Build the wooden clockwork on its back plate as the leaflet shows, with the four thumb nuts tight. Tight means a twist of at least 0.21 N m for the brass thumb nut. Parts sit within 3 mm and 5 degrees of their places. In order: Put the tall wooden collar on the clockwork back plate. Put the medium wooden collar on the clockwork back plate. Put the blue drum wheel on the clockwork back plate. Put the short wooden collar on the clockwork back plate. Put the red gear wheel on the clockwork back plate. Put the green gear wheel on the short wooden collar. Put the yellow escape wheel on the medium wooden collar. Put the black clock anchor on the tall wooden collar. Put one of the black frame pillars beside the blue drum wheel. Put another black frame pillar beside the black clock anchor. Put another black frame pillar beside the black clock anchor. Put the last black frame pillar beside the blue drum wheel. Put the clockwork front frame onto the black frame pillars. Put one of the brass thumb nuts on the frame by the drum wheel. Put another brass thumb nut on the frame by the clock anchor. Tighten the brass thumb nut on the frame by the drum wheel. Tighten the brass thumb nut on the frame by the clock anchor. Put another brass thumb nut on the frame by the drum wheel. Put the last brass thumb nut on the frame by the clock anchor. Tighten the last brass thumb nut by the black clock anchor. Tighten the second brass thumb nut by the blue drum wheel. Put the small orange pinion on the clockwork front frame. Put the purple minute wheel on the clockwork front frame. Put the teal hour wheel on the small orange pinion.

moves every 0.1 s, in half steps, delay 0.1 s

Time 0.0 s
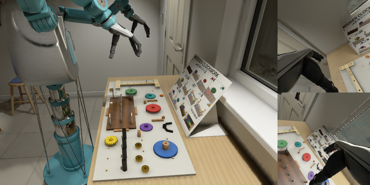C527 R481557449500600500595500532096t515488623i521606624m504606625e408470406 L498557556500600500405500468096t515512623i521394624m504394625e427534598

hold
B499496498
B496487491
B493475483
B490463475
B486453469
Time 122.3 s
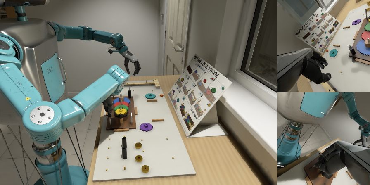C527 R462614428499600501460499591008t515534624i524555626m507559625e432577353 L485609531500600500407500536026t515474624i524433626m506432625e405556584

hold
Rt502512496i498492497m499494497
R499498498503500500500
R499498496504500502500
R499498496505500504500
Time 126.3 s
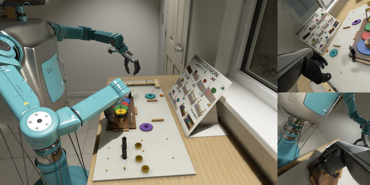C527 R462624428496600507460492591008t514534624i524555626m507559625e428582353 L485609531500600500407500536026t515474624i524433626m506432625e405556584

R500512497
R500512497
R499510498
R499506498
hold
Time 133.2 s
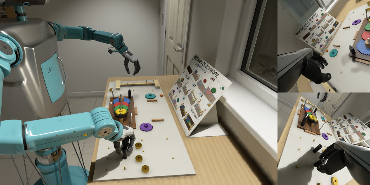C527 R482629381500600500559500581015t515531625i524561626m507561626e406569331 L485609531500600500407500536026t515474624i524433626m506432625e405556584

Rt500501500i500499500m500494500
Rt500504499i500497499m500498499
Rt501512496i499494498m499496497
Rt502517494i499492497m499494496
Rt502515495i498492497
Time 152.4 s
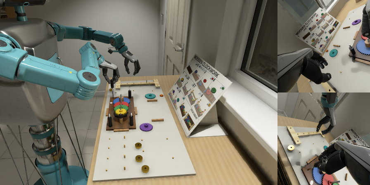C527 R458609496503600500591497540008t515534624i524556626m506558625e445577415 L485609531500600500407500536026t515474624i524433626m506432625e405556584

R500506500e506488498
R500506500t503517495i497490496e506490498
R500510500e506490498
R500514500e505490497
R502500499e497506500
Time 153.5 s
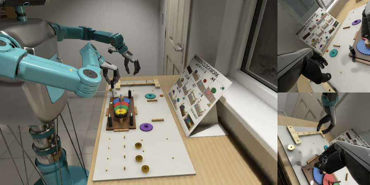C527 R458609496503600500591498541008t515534624i523556625m506557625e446574414 L485609531500600500407500536026t515474624i524433626m506432625e405556584

R499496498e504488499
R497494500t501517494e509482499
R499496498502500499500e509484496
R499500498502500499500e507488495
R502502499e507486495
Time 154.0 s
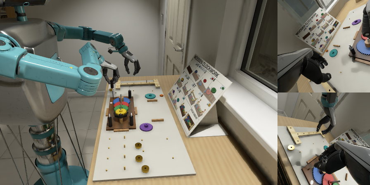C527 R457609496503600501591497540008t515534624i523556625m506557625e448571414 L485609531500600500407500536026t515474624i524433626m506432625e405556584

R500504500e504490499
R500506500e502498499
R500506500e499502498
R500506500e499502498
R500508500
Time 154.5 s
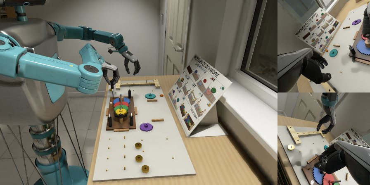C527 R457610496503600501591497541008t515534624i523556625m506557625e448570413 L485609531500600500407500536026t515474624i524433626m506432625e405556584

R500510500
R500512500
R500512500
R500512500
R500512500
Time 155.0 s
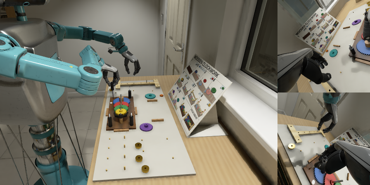C527 R457613496503600501591497540008t515534624i523556625m506557625e448572413 L485609531500600500407500536026t515474624i524433626m506432625e405556584

R500512500
R500514500
R500496500
hold
hold
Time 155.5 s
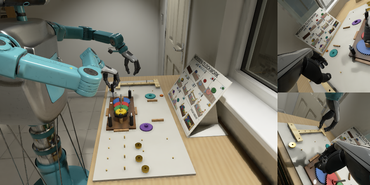C527 R458614496503600501591497540008t515534624i523556625m506557625e448572413 L485609531500600500407500536026t515474624i524433626m506432625e405556584

hold
hold
hold
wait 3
R500506500
R500510500
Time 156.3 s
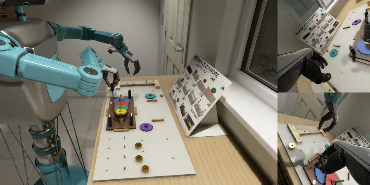C527 R457614496503600501591497541008t515534624i523556625m506557625e448572413 L485609531500600500407500536026t515474624i524433626m506432625e405556584

R500512500
R500512500
R500512500
R500512500
R500512500
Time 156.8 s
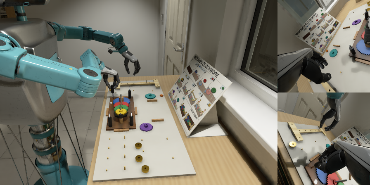C527 R457617496503600501591497541008t515534624i523556625m506557625e447574413 L485609531500600500407500536026t515474624i524433626m506432625e405556584

R500512500
R500512500
R500510500
R500510500
R500512500t501518493i499491496
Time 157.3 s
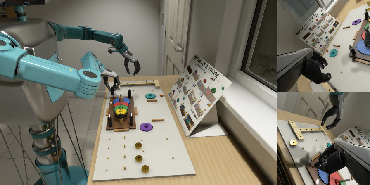C527 R458620496503600501591497541008t515534624i523556625m506557625e446575413 L485609531500600500407500536026t515474624i524433626m506432625e405556584

R500512500
R500512500
R500512500
R500510500
R500510500
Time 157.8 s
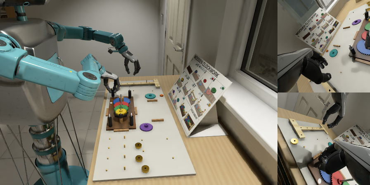C527 R458623496503600501591497541007t514534624i525555625m506558625e446577412 L485609531500600500407500536026t515474624i524433626m506432625e405556584

R500512500
R500512500
R498512501
R498510501
R500508500
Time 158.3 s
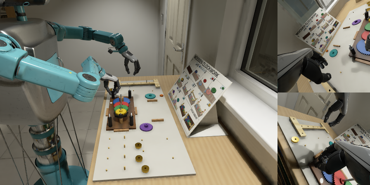C527 R457626496503600501591497540007t514535624i525555625m506558625e445578412 L485609531500600500407500536026t515474624i524433626m506432625e405556584

R500504500
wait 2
Rt501510497i498495499m500494498
Rt500502500i500499500m500499500
Rt500499500i500501500m500501500
Rt500499500m500501500
Rt500498499i500502499m500502499
Rt500498500i500503500m500503500
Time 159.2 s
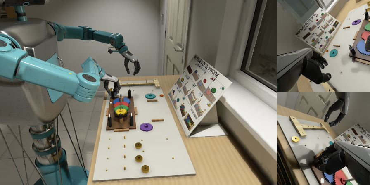C527 R457627496503600501591497541011t514532624i525557625m506559626e445578412 L485609531500600500407500536026t515474624i524433626m506432625e405556584

Rt501493500i501510500m500508500
Ri499510500
Rt501497500i499506500m501505500
hold
Rm501500500
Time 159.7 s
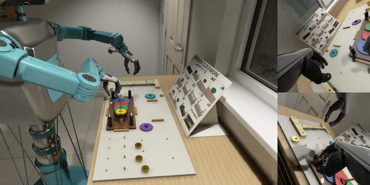C527 R457627496503600501591497541026t515526624i524567625m506568625e445579412 L485609531500600500407500536026t515474624i524433626m506432625e405556584

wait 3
R500498500
R500494500
R500490500
R500484500
R500482500
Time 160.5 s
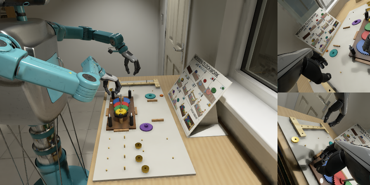C527 R458626496503600501591497540026t515527624i524567625m507567625e445578412 L485609531500600500407500536026t515474624i524433626m506432625e405556584

hold
hold
hold
R500498500 L500498500
Re500510500 Le501504502
Re506518501 L500498500e501512504
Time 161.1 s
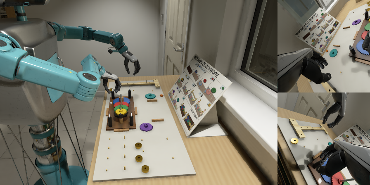C527 R458623496503600501591497540026t515527624i524567625m507567625e445578412 L485608531500600500407500536026t515474624i524433626m506432625e405556584

Re510522503 Le501518504
Re512520503 Le503522505
Re513520505 Le503522505
Re511520505 L500500500e503520505
R500502500e508516504 L500502500e502514503
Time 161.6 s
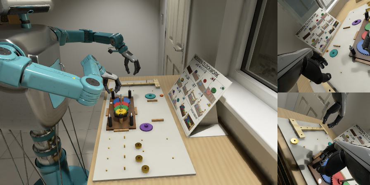C527 R457623496503600501591497541026t515527624i524567625m507567625e448583413 L485608531500600500407500536026t515474624i524433626m506432625e405561585

Le501508502
hold
hold
hold
R500500500t500498501i499501501m500501500 L500500500t500501500i500499500m500499500
R500488500t500493501i499507501m500507500e506488501 L502496503500506500500t500502500i500498500m500498500
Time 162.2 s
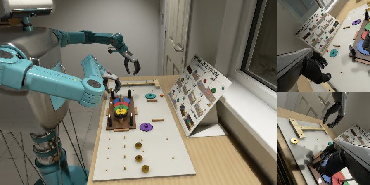C527 R458624496503600501591497541026t515527624i524567625m507567625e449585413 L485609531500600500407500536026t515474624i524433626m506432625e405563585

R499476498t500493500i500507500e510478500 L503490505500512500500
R502460489e514472492 L504494509500520500500
R511446475500498500500 L507500513500528500500
R520444446500494500500 L510508517500532500500
R529454420498490501500 L512516521500536500500
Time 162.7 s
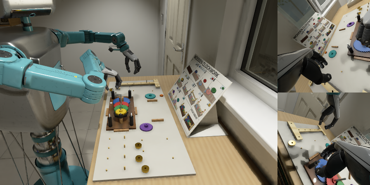C527 R459614492504600501591496542040t515520624i524574625m507574626e453578408 L487608534500600500414500552030t515476624i524431626m506431625e406562585

R534470404498490501500 L514522522500538500500
R537482400498492501500e506486388 L516526526500536500500
R537492400498492501500e496488385 L517530530500536500500
R535498398498492501500e483492384 L517534530502538499500
R537504397500494503500e472494385 L517536530502538499500
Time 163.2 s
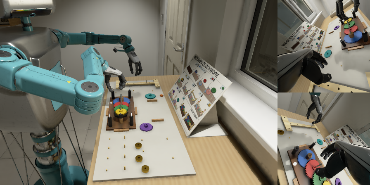C527 R468607465503600501587497549040t515520624i524574625m507574626e452575378 L491614541500600499437500578030t515476624i524431626m506431625e411566582

R538506399501494502500e462490389 L517536530502538499500
R537510397498494501500 L517538530500538500500
R535512398498494501500 L515540528500538500500
R537516400498494501500 L513538525502538499500
R538516399500494500500 L512534521503536500500
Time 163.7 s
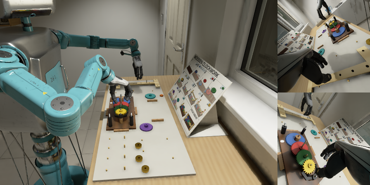C527 R476609440502600501584498554040t515520624i524574625m507574626e442573355 L495624548500600499465501594030t515476624i524431626m506431625e419570575

R535518398500494500500 L510526517503532500500
R535518398500494500500 L507522513502526499500
R537520400498494501500 L504520509502518499500
R537522400498496501500e452476458 L503518505503512500500
R537524400500494500500 L502510503
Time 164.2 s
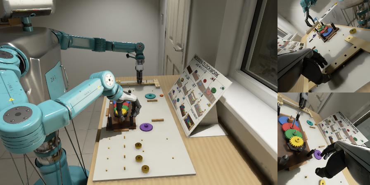C527 R487615410501600500580499559040t515520624i524574625m507574626e424567335 L497631552500600500492500600030t515476624i524431626m506431625e432572563

R537524400500494500500 L501504502
R535524401498494501500
R535526401498492501500
R535530401500492500500
R534532404500492500500
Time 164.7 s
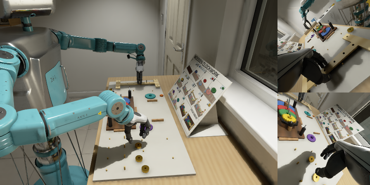C527 R495621385501600500577499564040t515520624i524574625m507574626e417565330 L497632552500600500493500600030t515476624i524431626m506431625e432572562

R529528417498492501500
R525524435498492501500 L500500500
R515522455
R510516473499496498500
R503508488
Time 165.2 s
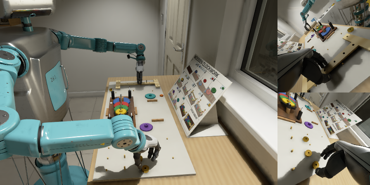C527 R502628365500600501573500568040t515520624i524574625m507574626e418568331 L497632552500600501493499600030t515476624i524431626m506431625e432572562

R500504497
hold
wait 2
Lt500501500i499498500m500501500
Lt500509502i498489502m500508496
Lt500522502i496476502m499519479
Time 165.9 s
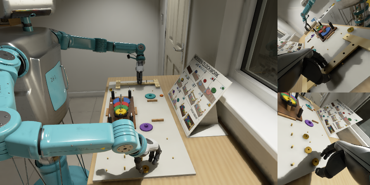C527 R503629364500600500572500569040t515520624i524574625m507574626e418569332 L497632552500600501493499600030t515476624i524430626m506431625e432572562

Lt500530500i496470499m500524460
Lt500527497i494476496m500516459
Li495488496m501506476
Lm501502491
Lm500500495
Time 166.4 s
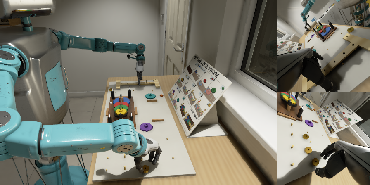C527 R503629364500600500572500569040t515520624i524574625m507574626e418569332 L497632552500600501493499600068t515509624i517396624m506457579e432572562

hold
hold
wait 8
Lt501495501i500506501
Lt501489502i500513502
Lt500486500i499517496
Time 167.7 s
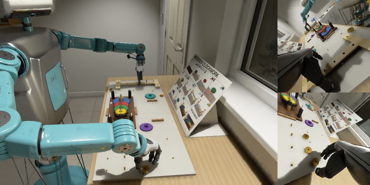C527 R503629364500600500572500569040t515520624i524574625m507574626e418569332 L497632552500600501493499600066t515509624i516399625m506457575e432572562

Lt500488497i500514492
Lt500490492i500512485
Lt500489485i501511487
Lt500490485i500504492
Lt500492490i500503496
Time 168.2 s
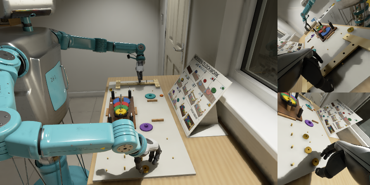C527 R503629364500600500572500569040t515520624i524574625m507574626e418569332 L497632552500600501493499600036t516490617i516421611m506457575e432572562

Li500502499
Lt501497499
Lt500498499i500504499m500500499
Lt500499500i500501500m501500500
hold
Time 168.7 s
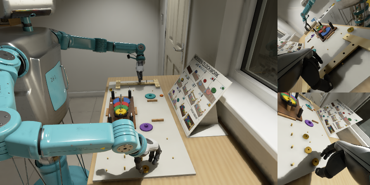C527 R503629364500600500572500569040t515520624i524574625m507574626e418569332 L497632552500600501493499600025t516481606i516426607m506457574e432572562

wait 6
L497504500
L496508498
L494508499
L493508497497500500500
L493510497
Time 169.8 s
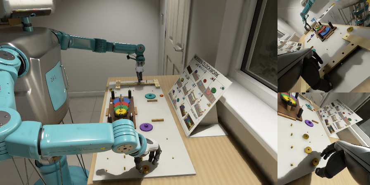C527 R503629364500600500572500569040t515520624i524574625m507574626e418569332 L497633552500600501493499600025t516481607i516426608m507457574e431573563

L493510497500500500500
L496510498
L496510498
L496512498
L497512500
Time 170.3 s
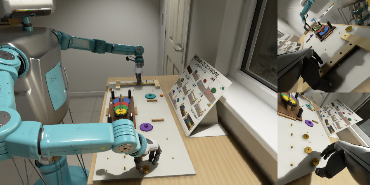C527 R503629364500600500572500569040t515520624i524574625m507574626e418569332 L495636551500600500493500600025t516481607i516426608m507457574e429575564

L500510500
L500510500
L500512500
L500512500
L500512500
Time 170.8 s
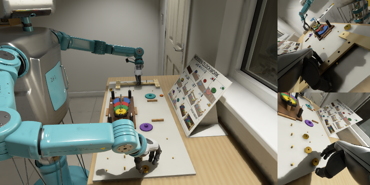C527 R503629364500600500572500569040t515520624i524574625m507574626e418569332 L495639551500600500493500600025t516481607i516426608m507457574e430576563

L500510500
L500508500
L500500500t502499499
Lt502499500
Lt501499500i500499501
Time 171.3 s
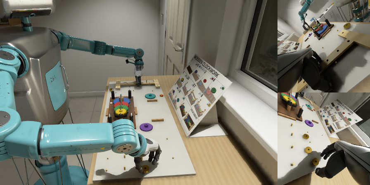C527 R503629364500600500572500569040t515520624i524574625m507574626e418569332 L495641551500600500493500600025t516481606i516426607m507457574e430577563

Lt499500500
hold
Li500499500
L499500498
L498496494
L500494493
L500494493
